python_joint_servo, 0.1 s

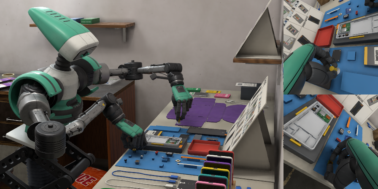R joints 86 53 -77 140 43 -92 81, 443 -96 6, 0 1 -100, 100 1 0, 2, tips 18 34 106, 19 58 108, 7 44 67, -10 40 60, -21 40 54. L joints 95 60 -70 104 95 -65 -13, 562 163 73, 0 -1 -100, -57 82 0, 4, tips 15 -36 125, 25 -55 126, 6 -56 125, -10 -43 56, -22 -41 51. Torso joints 129. Base. Camera 907 -1483 614, -29 92 -25, 96 29 -2
right.servo_j([1.503, 0.918, -1.337, 2.438, 0.746, -1.610, 1.420])
right.gripper.move(0.002)
right.move_thumb(0.018, 0.034, 0.106)
right.move_index(0.019, 0.058, 0.108)
right.move_middle(0.007, 0.044, 0.067)
right.move_ring(-0.010, 0.040, 0.060)
right.move_little(-0.021, 0.040, 0.054)
left.servo_j([1.667, 1.040, -1.224, 1.822, 1.661, -1.135, -0.222])
left.gripper.move(0.004)
left.move_thumb(0.015, -0.036, 0.125)
left.move_index(0.025, -0.055, 0.126)
left.move_middle(0.006, -0.056, 0.125)
left.move_ring(-0.010, -0.043, 0.056)
left.move_little(-0.022, -0.041, 0.051)
torso.move(0.129)
base.move(0.000, 0.000, 0.000)

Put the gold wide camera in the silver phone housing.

right.servo_j([1.521, 0.919, -1.310, 2.444, 0.784, -1.629, 1.413])
right.gripper.move(0.000)
right.move_thumb(0.018, 0.038, 0.105)
right.move_index(0.020, 0.054, 0.107)
right.move_middle(0.007, 0.044, 0.066)
right.move_ring(-0.010, 0.041, 0.058)
right.move_little(-0.021, 0.041, 0.052)
left.gripper.move(0.000)
left.move_thumb(0.018, -0.048, 0.121)
left.move_index(0.022, -0.047, 0.123)
left.move_middle(0.006, -0.051, 0.122)
left.move_little(-0.021, -0.041, 0.052)
